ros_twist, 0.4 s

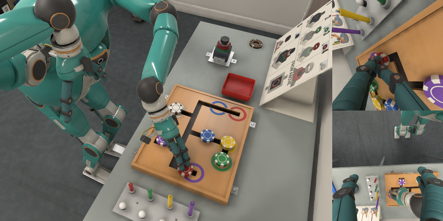R 324 -296 243, 0 0 -100, 0 100 0, 126, tips 0 -75 146, 12 74 147, -12 74 147. L 574 -259 21, 51 -29 -81, -70 41 -59, 0, tips 0 -25 139, 12 -25 157, -12 -23 156. Camera 688 -643 764, -23 57 -79, 92 38 0

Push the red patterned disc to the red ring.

right_twist: {linear: {x: 0.000, y: 0.000, z: 0.000}, angular: {x: 0.00, y: 0.00, z: 0.00}}
right_gripper: {position: 0.126}
right_thumb: {thumb_x: 0.000, thumb_y: 0.000, thumb_z: 0.000}
right_index: {index_x: 0.000, index_y: 0.000, index_z: 0.000}
right_middle: {middle_x: 0.000, middle_y: 0.000, middle_z: 0.000}
left_twist: {linear: {x: -0.082, y: 0.006, z: 0.000}, angular: {x: 0.00, y: 0.00, z: 0.00}}
left_gripper: {position: 0.000}
left_thumb: {thumb_x: 0.000, thumb_y: 0.003, thumb_z: 0.002}
left_index: {index_x: 0.000, index_y: 0.006, index_z: -0.004}
left_middle: {middle_x: 0.000, middle_y: 0.000, middle_z: 0.000}
